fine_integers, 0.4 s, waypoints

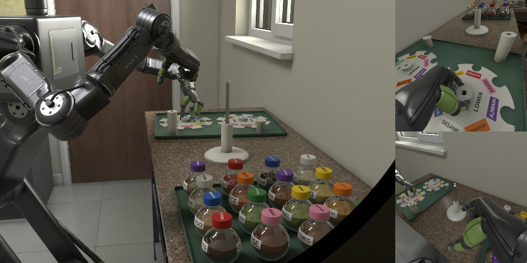R 470 -62 296, -32 47 -82, 83 56 0, 59, tips 15 -4 125, 15 97 125, 6 44 74, -10 40 66, -21 39 59. L 368 517 23, -25 -43 -87, -87 49 1, 20, tips 15 -21 124, 18 -68 126, 6 -44 71, -10 -40 63, -21 -39 57. Base. Camera 737 -1177 489, -18 94 -29, 98 19 0
47013,-6229,29555,-12126,-22761,-3744,5906,1510,-375,12453,1534,9680,12521,598,4382,7442,-987,3987,6578,-2143,3881,5938,36818,51711,2299,13446,-23081,3465,2017,1514,-2080,12434,1786,-6833,12552,633,-4360,7090,-997,-4044,6300,-2121,-3941,5656,0,0,0

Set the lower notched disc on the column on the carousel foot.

46987,-6303,29565,-12178,-22766,-3700,5943,1527,-410,12427,1538,9700,12518,599,4384,7464,-994,3991,6580,-2085,3870,5884,37657,50384,8100,13448,-23093,3490,558,1887,-5555,11233,2138,-3265,11047,635,-4366,6683,-992,-4039,5902,-2089,-3943,5379,4,14,1
